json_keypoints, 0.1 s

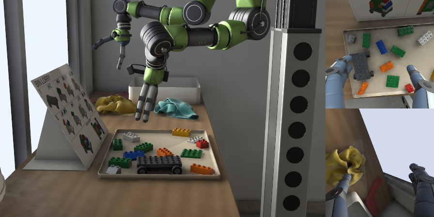R 624 -369 253, 58 -5 -81, 78 -25 57, 126, tips 0 -75 146, 12 74 147, -12 74 147. L 400 340 161, 19 -3 -98, -16 -99 0, 124, tips 0 71 146, 12 -70 147, -12 -70 147. Base. Camera 327 1616 453, 2 -98 -22, -100 -2 1
{"right": {"points": [553.7, -363.2, 350.6, 566.7, -350.3, 211.3, 680.6, -387.1, 295.2], "thumb": [0.0, -74.9, 145.6], "index": [11.5, 73.7, 146.7], "middle": [-11.5, 73.7, 146.7]}, "left": {"points": [377.2, 343.3, 279.0, 388.2, 269.3, 160.8, 411.0, 411.1, 161.4], "thumb": [0.0, 71.1, 145.9], "index": [11.5, -69.7, 147.0], "middle": [-11.5, -69.7, 147.0]}, "base": [0.0, 0.0, 0.000]}

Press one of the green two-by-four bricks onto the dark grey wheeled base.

{"right": {"points": [553.5, -363.0, 350.8, 566.5, -350.1, 211.5, 680.3, -386.9, 295.4], "index": [11.5, 73.6, 146.8], "middle": [-11.5, 73.6, 146.8]}, "left": {"points": [386.8, 317.6, 254.4, 386.3, 255.9, 134.3, 419.7, 374.9, 136.7], "thumb": [0.0, 60.1, 145.9], "index": [11.5, -58.6, 147.0], "middle": [-11.5, -58.7, 147.0]}, "base": [-0.1, 0.2, 0.000]}
